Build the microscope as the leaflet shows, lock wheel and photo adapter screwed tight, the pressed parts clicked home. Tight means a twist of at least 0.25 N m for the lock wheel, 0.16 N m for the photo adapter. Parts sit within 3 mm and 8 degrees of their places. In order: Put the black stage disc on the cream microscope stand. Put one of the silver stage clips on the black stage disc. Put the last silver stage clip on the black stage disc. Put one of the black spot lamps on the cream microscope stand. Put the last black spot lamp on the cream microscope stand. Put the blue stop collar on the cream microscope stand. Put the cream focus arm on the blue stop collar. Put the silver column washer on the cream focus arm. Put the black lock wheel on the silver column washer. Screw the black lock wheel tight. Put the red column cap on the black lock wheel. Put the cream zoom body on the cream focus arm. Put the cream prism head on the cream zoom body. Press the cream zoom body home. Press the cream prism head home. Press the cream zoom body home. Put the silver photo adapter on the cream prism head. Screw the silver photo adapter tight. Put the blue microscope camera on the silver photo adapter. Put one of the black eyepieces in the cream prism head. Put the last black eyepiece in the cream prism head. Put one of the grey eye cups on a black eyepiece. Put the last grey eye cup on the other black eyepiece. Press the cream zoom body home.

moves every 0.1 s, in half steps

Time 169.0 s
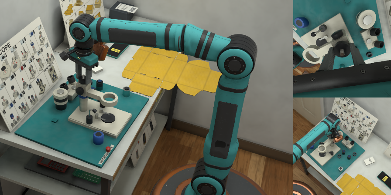C539 R459749575500600500421500561039

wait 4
R502500499500504500500
R502500499500506500500
R502500499500508500500
R502500499500508500500
R502500499500508500500
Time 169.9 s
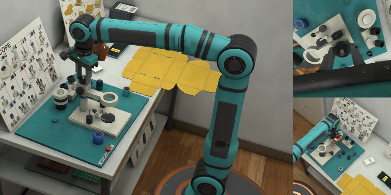C539 R459749575500600500422500563039

R502500499500510500500
R502500499500510500500
hold
R502500499500506500500
hold
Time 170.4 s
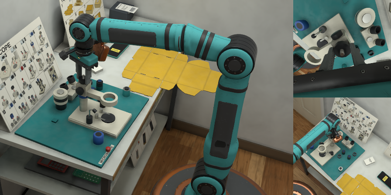C539 R459749575500600500425500566039

hold
R502500499500504500500
hold
hold
hold
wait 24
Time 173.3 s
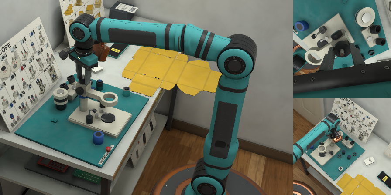C539 R459749575500600500426500567039

R501500499500502500514
R501500499500502500512
hold
hold
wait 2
R503486500
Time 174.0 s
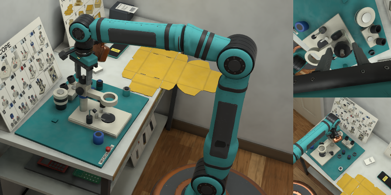C539 R459750575500600500426500567051

R503472500
R504454496
R506442486
R520452460
R533468432
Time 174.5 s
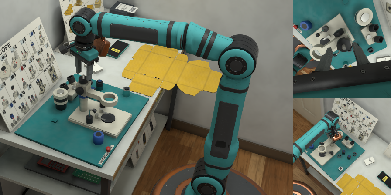C539 R460742573500600500426500568051

R545488410
R551498402500498500481
R552508400
R551514402
R550526403499496501500
